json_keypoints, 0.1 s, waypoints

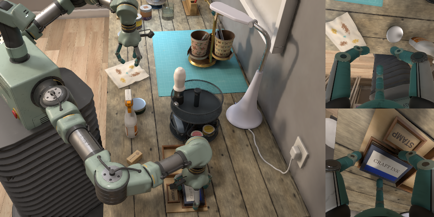R 278 -647 32, 0 0 -100, 61 79 0, 91, tips 0 -53 146, 47 27 146, -46 26 146. L 444 -79 226, 0 0 -100, 0 -100 0, 53, tips 0 35 147, 30 -17 147, -30 -17 147. Base. Camera -227 -1061 1065, 47 55 -69, 76 -65 0
{"right": {"points": [277.9, -647.0, 152.4, 244.9, -691.3, 32.4, 312.0, -603.5, 32.3], "thumb": [0.0, -52.9, 146.1], "index": [46.5, 26.6, 146.2], "middle": [-46.3, 26.5, 146.3]}, "left": {"points": [444.2, -79.0, 345.9, 444.0, -115.3, 225.8, 444.0, -42.1, 226.0], "thumb": [0.0, 34.9, 146.7], "index": [29.9, -17.0, 147.0], "middle": [-29.9, -17.0, 147.0]}, "base": [0.0, 0.0, 0.000]}

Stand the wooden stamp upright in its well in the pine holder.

{"right": {"points": [278.3, -647.6, 171.8, 244.4, -691.0, 51.7, 312.0, -603.9, 51.8], "thumb": [0.0, -53.1, 146.1], "index": [46.2, 26.6, 146.2], "middle": [-45.9, 26.6, 146.3]}, "left": {"points": [444.2, -79.3, 346.2, 444.2, -116.0, 226.2, 444.2, -42.2, 226.3], "thumb": [0.0, 34.7, 146.6], "index": [30.3, -17.1, 147.0], "middle": [-30.3, -17.1, 147.0]}, "base": [0.1, -0.1, 0.000]}
